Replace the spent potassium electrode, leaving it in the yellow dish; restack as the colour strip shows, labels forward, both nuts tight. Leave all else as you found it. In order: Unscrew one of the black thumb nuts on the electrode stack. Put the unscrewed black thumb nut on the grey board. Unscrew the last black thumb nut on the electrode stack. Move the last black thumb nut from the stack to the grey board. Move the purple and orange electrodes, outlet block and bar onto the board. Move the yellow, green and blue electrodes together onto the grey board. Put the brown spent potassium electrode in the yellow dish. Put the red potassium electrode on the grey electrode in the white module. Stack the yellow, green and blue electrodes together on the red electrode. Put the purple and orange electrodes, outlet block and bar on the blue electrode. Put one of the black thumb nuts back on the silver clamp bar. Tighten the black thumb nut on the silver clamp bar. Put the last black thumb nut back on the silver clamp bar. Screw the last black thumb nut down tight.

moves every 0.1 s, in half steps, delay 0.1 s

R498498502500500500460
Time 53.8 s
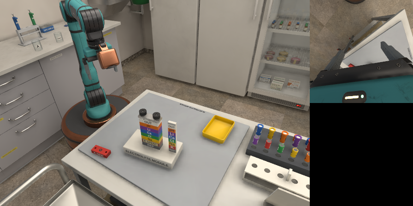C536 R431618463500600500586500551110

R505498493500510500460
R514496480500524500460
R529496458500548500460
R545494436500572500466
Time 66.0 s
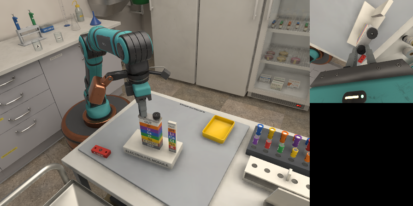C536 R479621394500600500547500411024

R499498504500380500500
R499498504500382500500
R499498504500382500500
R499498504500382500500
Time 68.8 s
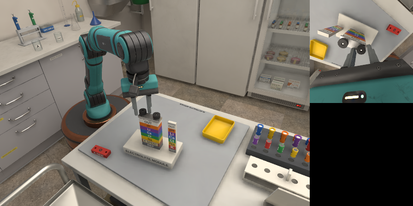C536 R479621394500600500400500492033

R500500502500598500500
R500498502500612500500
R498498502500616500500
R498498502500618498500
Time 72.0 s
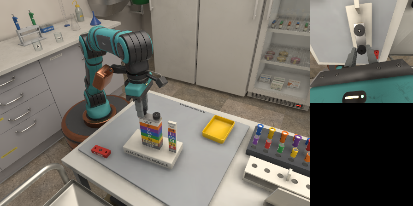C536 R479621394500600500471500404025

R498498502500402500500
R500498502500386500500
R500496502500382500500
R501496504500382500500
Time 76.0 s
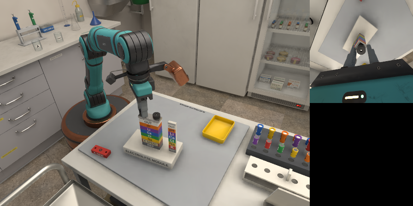C536 R479621394500600501475499597033

R499496504498616500500
R499496504498618500500
R498498502498618498500
R500498500498618500500
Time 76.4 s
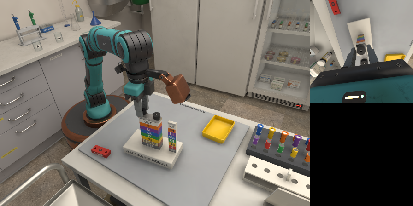C536 R479621394500600501551500586033

R500496502500618500500
R500498502500618500500
R498498502498618500500
R498496502498618500500
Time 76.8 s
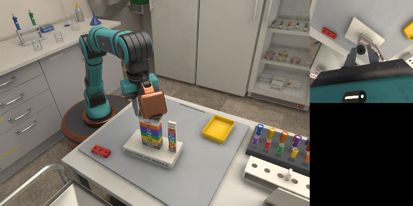C536 R479621394500600501597500524033

R498498502500616500500
R498498502500616500500
R498498502500618502500
R498496502500618502500
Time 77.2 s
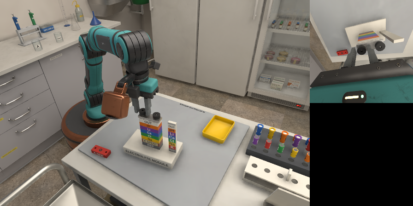C536 R479621394501600500586500449033

R500498500500618502500
R500498500500618500500
R500498502500618500500
R498498502500618500500
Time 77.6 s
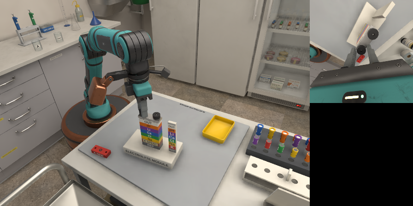C536 R479621394500600500524500403033

R498498502500610500500
R498498502500574500500
hold
hold
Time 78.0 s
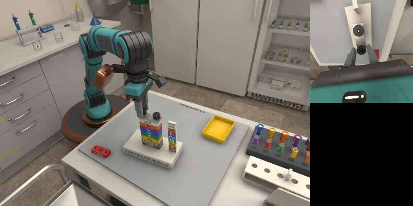C536 R479621394500600500463500407033

hold
R498498502502482500467
R498496502500460500500
R498498502500428500500
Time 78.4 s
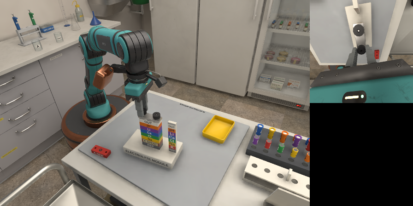C536 R479621394500600500469500405024

R500498502500402500500
R500496502500386500500
R500496502500382500500
R501496504500380500500
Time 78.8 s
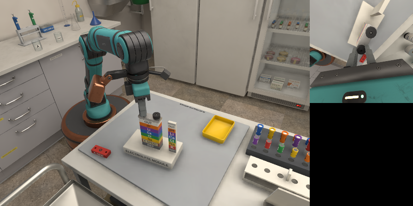C536 R479621394500600500541500409024

R501496504500382500500
R499496504500382500500
R499496504500382500500
R499496504502382500500
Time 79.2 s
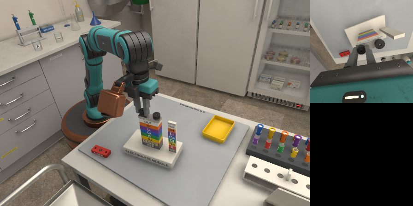C536 R479621394500600500590500456024

R499496504502382500500
R499496504502382500500
R499496504502382500500
R499496504502382500500
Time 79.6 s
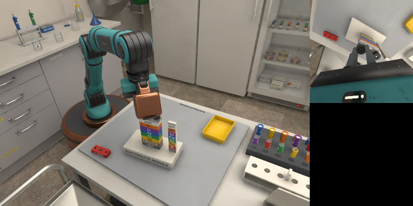C536 R479621394500600500591500542024

R499496504500382500500
R499496504500382500500
R499496504502382500500
R497496505502382500500
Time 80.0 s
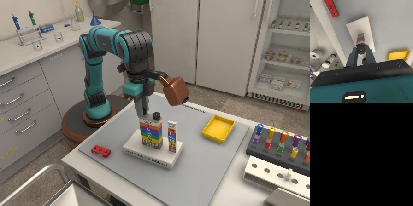C536 R479621394500600500543500590024

R497496503500382500500
R497496503500382500500
R497496503500384500500
R498496502500384500500
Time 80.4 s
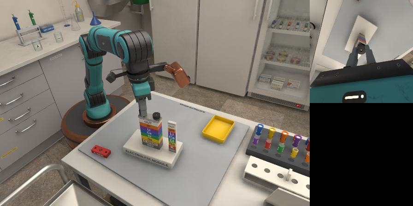C536 R479621394500600500466500594024

R498496502500382500500
R498496502500382500500
R498496502500382500500
R498496502500382500500
